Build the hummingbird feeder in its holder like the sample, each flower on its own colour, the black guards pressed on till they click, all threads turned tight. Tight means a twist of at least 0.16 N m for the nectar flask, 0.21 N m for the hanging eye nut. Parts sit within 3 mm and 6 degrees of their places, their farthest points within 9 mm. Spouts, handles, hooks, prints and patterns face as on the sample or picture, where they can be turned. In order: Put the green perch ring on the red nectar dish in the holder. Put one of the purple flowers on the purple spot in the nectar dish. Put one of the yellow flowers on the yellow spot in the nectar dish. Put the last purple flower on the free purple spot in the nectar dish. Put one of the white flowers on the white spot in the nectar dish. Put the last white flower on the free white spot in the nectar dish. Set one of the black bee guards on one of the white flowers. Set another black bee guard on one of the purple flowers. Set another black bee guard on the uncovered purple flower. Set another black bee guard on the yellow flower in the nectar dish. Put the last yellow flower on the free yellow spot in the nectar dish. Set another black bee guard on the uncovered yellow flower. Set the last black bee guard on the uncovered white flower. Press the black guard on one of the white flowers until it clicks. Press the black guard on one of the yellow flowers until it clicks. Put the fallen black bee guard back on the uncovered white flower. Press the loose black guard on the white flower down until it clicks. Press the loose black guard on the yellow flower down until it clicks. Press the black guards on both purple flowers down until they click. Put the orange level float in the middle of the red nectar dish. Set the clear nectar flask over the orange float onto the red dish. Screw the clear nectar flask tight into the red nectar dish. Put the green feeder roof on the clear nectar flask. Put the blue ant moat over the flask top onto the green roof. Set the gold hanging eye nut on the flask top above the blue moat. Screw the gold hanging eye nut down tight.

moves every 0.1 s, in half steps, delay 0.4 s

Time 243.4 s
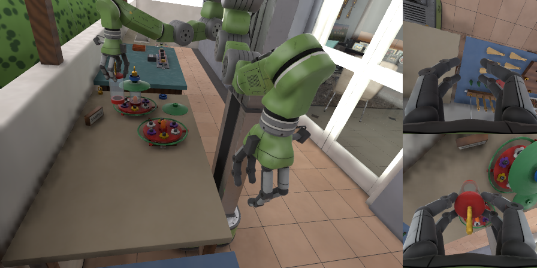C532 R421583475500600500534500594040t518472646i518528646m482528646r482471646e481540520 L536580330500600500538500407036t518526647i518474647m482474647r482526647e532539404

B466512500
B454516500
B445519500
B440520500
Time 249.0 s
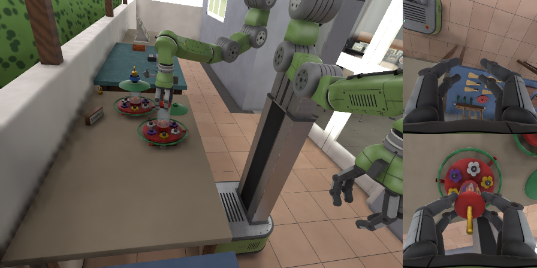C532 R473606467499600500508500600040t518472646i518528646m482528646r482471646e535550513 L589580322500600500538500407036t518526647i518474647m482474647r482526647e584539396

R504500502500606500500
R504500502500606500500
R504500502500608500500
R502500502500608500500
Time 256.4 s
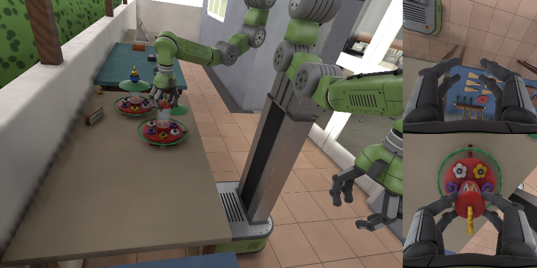C532 R473607467500600501581500558041t519472646i518529646m482528646r482472646e534554512 L588580322500600500538500407036t518526647i518474647m482474647r482526647e584539396

R502498502500612500500
R502496502500612500500i500481495m500481495
R502496502500612500500r500518495
R502498502500612502500t499513496i500482495m500482495
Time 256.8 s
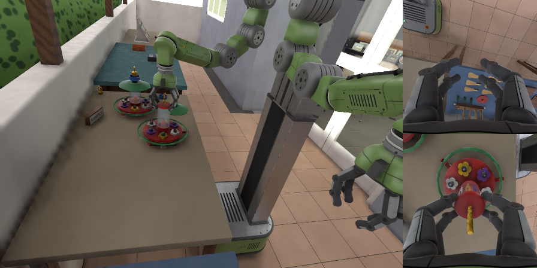C532 R473607467501600501598500482041t519472646i518529646m482528646r482471646e534557512 L588580322500600500538500407036t518526647i518474647m482474647r482526647e584539396

R502498502500614502500
R502496502500612500500i500483495m500483495r500517495
R502496502498612500500i500482495
R502498502498612500500m500482495r500518495
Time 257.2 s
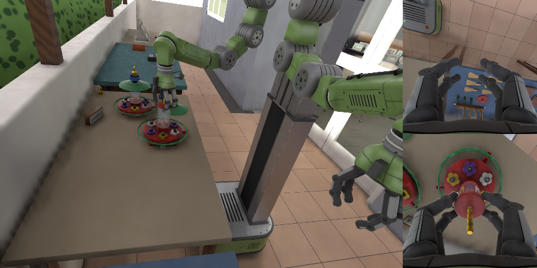C532 R473607467501600501556500417041t519472646i518529646m482528646r482471646e533559512 L588580322500600500538500407036t518526647i518474647m482474647r482526647e584539396

R502496502500614500500
R502496502500612500500
R502496502500612500500
R502496502500612500500
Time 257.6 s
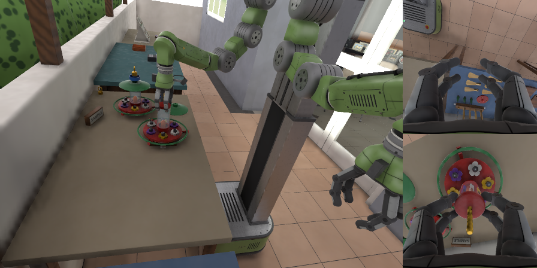C532 R473607467501600500480500402041t518471646i518529646m482528646r482471646e533562512 L588580322500600500538500407036t518526647i518474647m482474647r482526647e584539396

R502496502500606500500
R502496502500568500500
R504496502500528500500
hold
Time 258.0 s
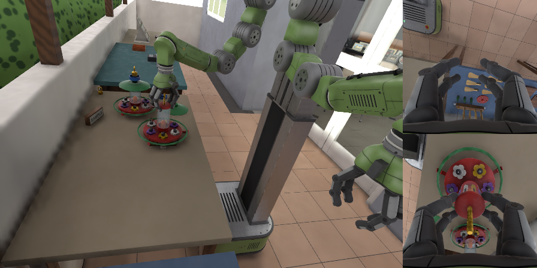C532 R473607467500600500416500446041t518471646i518529646m482528646r482472646e533564512 L588580322500600500538500407036t518526647i518474647m482474647r482526647e584539396

R502496502
Rt500510498i500486497m500486497r500513497
R502498502t500503499i500495499m500495499r500505499
Rt500499500i500501500m500501500r500499500
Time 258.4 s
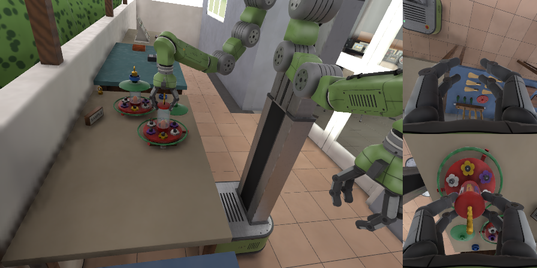C532 R473607467500600500400500493041t518471646i518529646m482528646r482472646e533565511 L588580322500600500538500407036t518526647i518474647m482474647r482526647e584539396

Rt500499500i500501500m500501500r500499500
R502500502500492500500t500498500i500501500m500502500r500499500
R502500502500454500500t500498500i500502500m500502500r500498500
R502498502500414500500t500495500i500505500m500505500r500495500
R502498502500392500500m500505500r500495500
R504500504500386500500e502486502
R502500504500386500500r500498500
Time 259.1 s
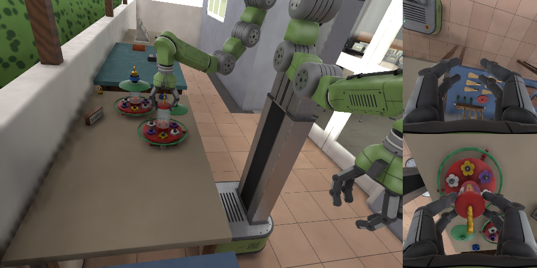C532 R473607467500600500400500492046t519469646i518531646m482531646r482469646e533565511 L588580322500600500538500407036t518526647i518474647m482474647r482526647e584539396

R502498504500386500500
R502498502500386500500
R502498502500386500500
R502498502500386500500
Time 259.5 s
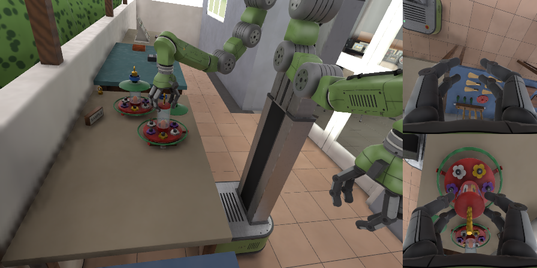C532 R473607467500600500428500430054t519465646i518535646m482535646r482464646e533563512 L588580322500600500538500407036t518526647i518474647m482474647r482526647e584539396

R500498500500386500500
R502498502500386500500
R502498502500386500500
R502498502500388500500
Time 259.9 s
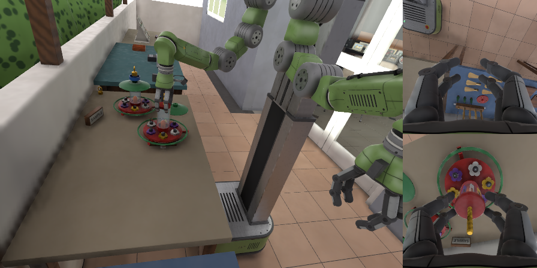C532 R473607467500600500501500400055t519465646i518536646m482536646r482464646e533561512 L588580322500600500538500407036t518526647i518474647m482474647r482526647e584539396

R504500502500388500500
R502498502500386500500
R502498502500386500500
R502498502500386500500
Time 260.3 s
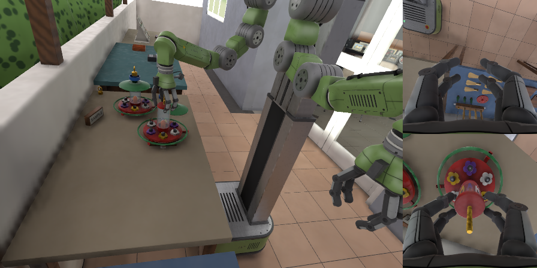C532 R473607467500600500579500439055t519465646i518536646m482536646r482464646e534558512 L588580322500600500538500407036t518526647i518474647m482474647r482526647e584539396

R502498502500386500500
R502498502500386500500
R502498502500386500500e504480502
R502498502500386500500
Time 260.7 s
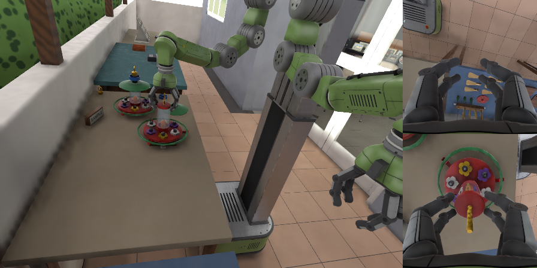C532 R473607467500600501600500505055t519465646i518536646m482536646r482464646e534556512 L588580322500600500538500407036t518526647i518474647m482474647r482526647e584539396

R502498504500386500500
R502498502498386500500
R502498502498386500500
R502498502500386500500
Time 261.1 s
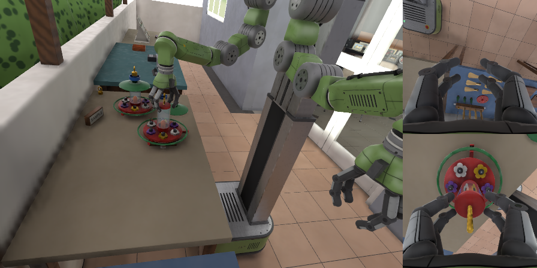C532 R473607467500600501565499576055t519465646i518536646m482536646r482464646e534553512 L588580322500600500538500407036t518526647i518474647m482474647r482526647e584539396

R502498502500394500500
R502498502500432500500
hold
R502498504500496500500
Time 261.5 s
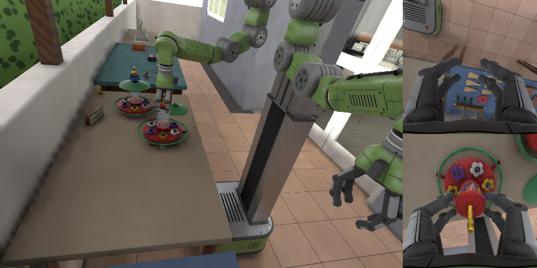C532 R473607467500600500490500599055t519465646i518536646m482536646r482464646e535550513 L588580322500600500538500407036t518526647i518474647m482474647r482526647e584539396

hold
R502500502
Rt500502500i500498500m500497500r500503500
Rt500505500i500495500m500495500r500505500
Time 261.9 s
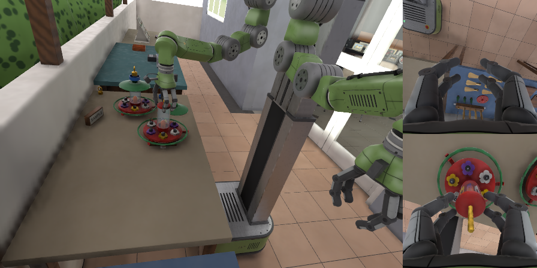C532 R473607467500600500443500582055t519465646i518536646m482536646r482464646e535548513 L588580322500600500538500407036t518526647i518474647m482474647r482526647e584539396

R502500502
Rt500505500i500495500m500495500r500505500
Rt500501500i500498500m500498500r500502500
Rt500505499i500492499m500491499r500508499
R502500502498508500500t500511497i500483496m500483496r500516496
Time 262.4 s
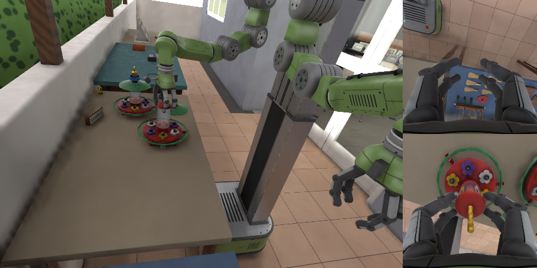C532 R473607467500600500443500582052t519466646i518534646m482534646r482466646e535548513 L588580322500600500538500407036t518526647i518474647m482474647r482526647e584539396

R502500502498544500500t500515496i500479494m500478494r500521494
R502500502500584500500m500480494r500519494
R502498502500608500500
R502498502500614502500
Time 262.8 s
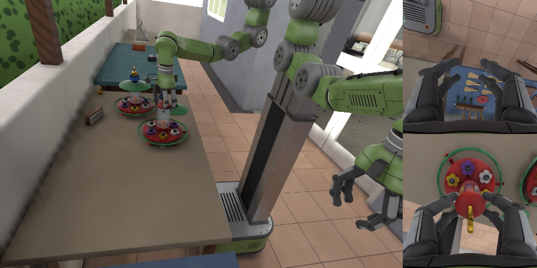C532 R473607467500600500443500583044t519470646i518530646m482530646r482471646e535548513 L588580322500600500538500407036t518526647i518474647m482474647r482526647e584539396

R502498502500614502500t499512497m500482495r500518495
R502498502500612500500i500482495r500517495
R502498502500612500500
R502498502500614500500
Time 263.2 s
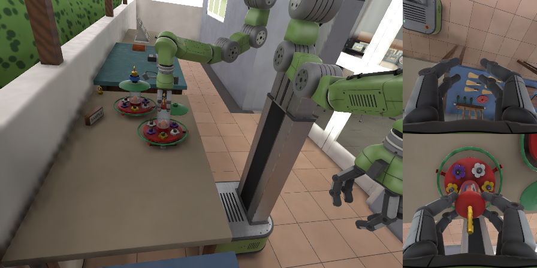C532 R473607467500600500499500600041t519472646i518529646m482529646r482472646e535550513 L588580322500600500538500407036t518526647i518474647m482474647r482526647e584539396

R502498502500614500500
R502498502500614500500
R502498502500614500500
R502498502500612500500
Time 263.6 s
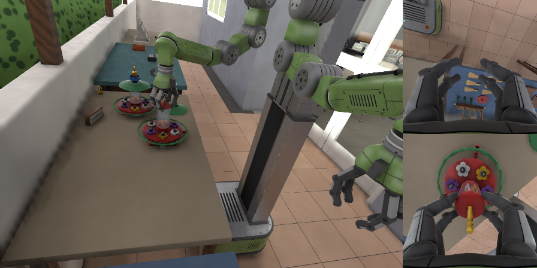C532 R473607467500600501571500570041t519472646i518529646m482529646r482472646e535553513 L588580322500600500538500407036t518526647i518474647m482474647r482526647e584539396

R502498502500612500500
R502498502500614500500
R502498502500614500500
R502498502500614500500
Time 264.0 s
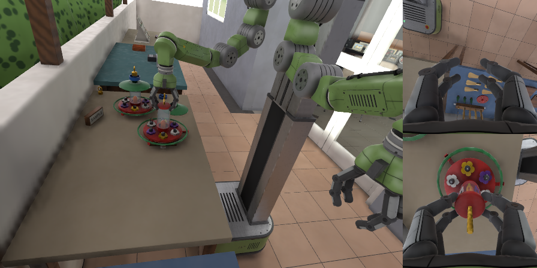C532 R473607467500600501600500497041t519472646i518529646m482529646r482472646e534556512 L588580322500600500538500407036t518526647i518474647m482474647r482526647e584539396

R502498502500612500500
R502498502500612500500
R502498502500614502500
R502498500500614502500t500511497i500483496m500483496r500516496
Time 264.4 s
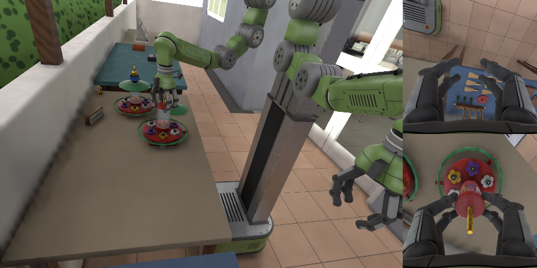C532 R473607467501600501567500426041t519472646i518529646m482529646r482472646e533559512 L588580322500600500538500407036t518526647i518474647m482474647r482526647e584539396

R502498502500614500500
R502498502498614500500
R502498502498614500500i500483495m500483495
R502498502500612500500
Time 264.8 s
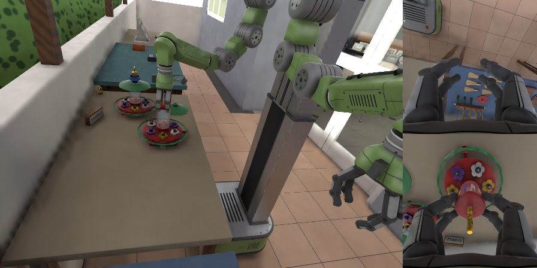C532 R473607467500600500493500400041t519472646i518529646m482529646r482472646e533561512 L588580322500600500538500407036t518526647i518474647m482474647r482526647e584539396

R502498502500612500500
R502498502500606500500i500484496m500484496r500516496
R502498502500570500500
hold
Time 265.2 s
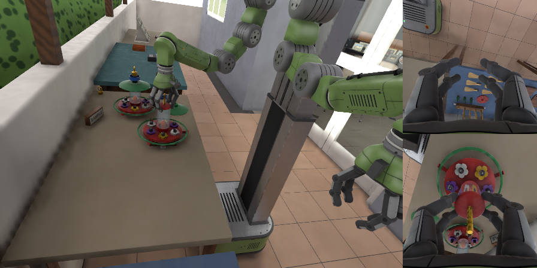C532 R473608467500600499423500436041t519472646i518529646m482529646r482471646e533563512 L588580322500600500538500407036t518526647i518474647m482474647r482526647e584539396

hold
hold
R502500502t500505498i500492498m500492498r500508498
Rt499500500i500499500m500499500r500501500
